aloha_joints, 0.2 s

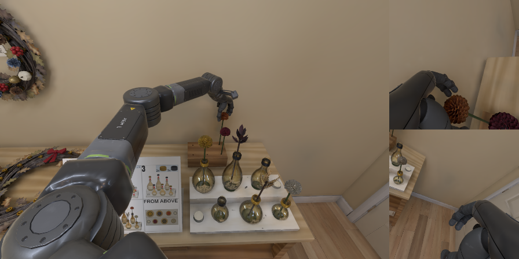R joints 132 89 -94 111 105 -87 1, 348 -397 1265, 0 0 -100, 90 43 0, 43, tips 15 18 124, 24 76 126, 7 76 125, -10 40 66, -21 39 60. L joints 90 46 -92 51 88 -51 6, 660 421 1061, 0 0 -100, -100 1 0, 63, tips 15 -8 125, 24 -86 125, 6 -86 125, -9 -40 66, -21 -39 60. Torso joints 388. Base. Head 43 37. Camera 55 59 1494, 58 55 -60, 68 -73 0
[1.566, 0.805, -1.610, 0.898, 1.530, -0.894, 0.111, 0.65, 0.015, -0.008, 0.125, 0.024, -0.086, 0.125, 0.006, -0.086, 0.125, -0.009, -0.040, 0.066, -0.021, -0.039, 0.060, 2.302, 1.554, -1.644, 1.937, 1.837, -1.526, 0.021, 0.45, 0.015, 0.018, 0.124, 0.024, 0.076, 0.126, 0.007, 0.076, 0.125, -0.010, 0.040, 0.066, -0.021, 0.039, 0.060, 0.388, 0.000, 0.000, 0.000, 0.751, 0.645]

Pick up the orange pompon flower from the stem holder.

[1.557, 0.804, -1.609, 0.896, 1.527, -0.886, 0.111, 0.66, 0.015, -0.008, 0.125, 0.024, -0.086, 0.125, 0.006, -0.086, 0.125, -0.009, -0.040, 0.066, -0.021, -0.039, 0.060, 2.302, 1.554, -1.644, 1.937, 1.837, -1.526, 0.021, 0.45, 0.015, 0.018, 0.125, 0.024, 0.075, 0.126, 0.007, 0.076, 0.125, -0.010, 0.041, 0.066, -0.021, 0.039, 0.059, 0.388, 0.000, 0.000, 0.000, 0.751, 0.645]
